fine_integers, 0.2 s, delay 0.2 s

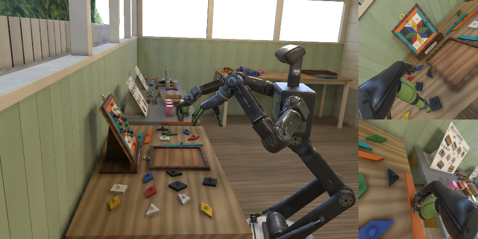R 664 -343 71, 1 0 -100, 89 -45 1, 6, tips 16 34 124, 24 54 125, 6 56 126, -10 40 59, -21 40 53. L 453 378 260, 0 0 -100, -100 0 0, 96, tips 15 12 123, 21 -106 124, 4 -106 125, -13 -107 122, -28 -104 102. Base. Camera 405 1772 666, 12 -95 -27, -99 -14 3
66361,-34251,7112,26709,16488,93,584,1589,3411,12409,2374,5424,12518,580,5566,12575,-960,4021,5865,-2111,3994,5313,45267,37806,25965,22199,-22198,-11,9600,1502,1197,12309,2112,-10565,12424,397,-10619,12530,-1256,-10691,12154,-2815,-10438,10222,0,0,0

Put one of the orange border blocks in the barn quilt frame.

63384,-24746,8396,24161,20020,380,0,1490,4113,12209,2306,5164,12424,563,5052,12356,-1001,4267,5723,-2067,4088,5217,45285,37823,25953,22208,-22198,-3,9600,1502,1197,12309,2112,-10565,12424,397,-10619,12530,-1257,-10691,12154,-2816,-10437,10222,0,0,0
